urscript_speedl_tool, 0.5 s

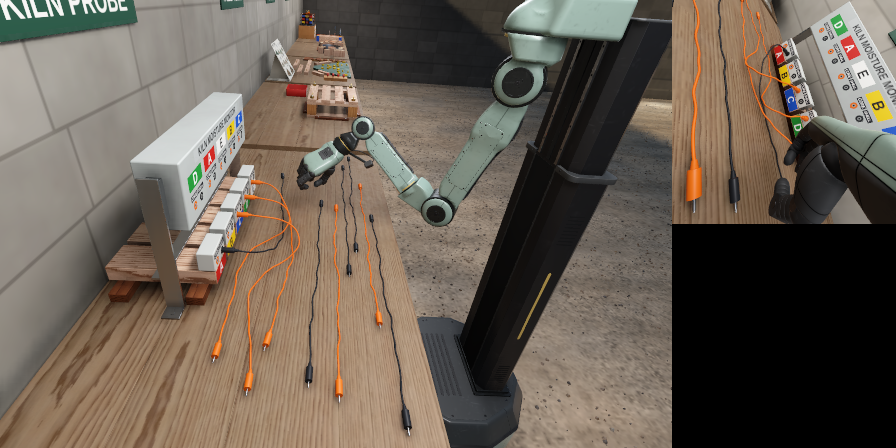R -53 552 1103, -33 89 32, -78 -6 -62, 11, tips 22 35 129, 23 78 131, 8 53 90, -13 49 80. Base. Camera 622, 3 53 85, 100 -6 0

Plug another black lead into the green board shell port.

speedl(in_tool([0.041, -0.055, 0.008, 0.37, -0.06, 0.54]), a=5)
rq_move(230)
set_thumb([0.000, 0.000, 0.000])
set_index([0.000, 0.000, 0.000])
set_middle([0.000, 0.000, 0.000])
set_ring([0.000, 0.000, 0.000])
set_base([0.000, 0.000, 0.000])
